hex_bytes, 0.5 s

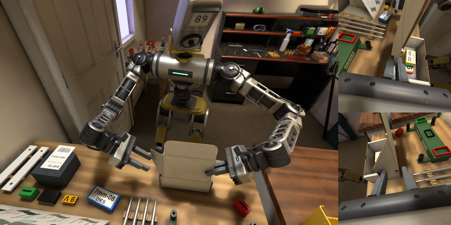R -67 495 349, 82 57 -9, -11 0 -99, 36. L 148 501 322, -81 58 10, 13 0 99, 6. Base. Camera 641, 1 61 79, 100 -2 0

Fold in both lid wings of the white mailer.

93A7A4A347F780280299A800800800800800800F1A800800800
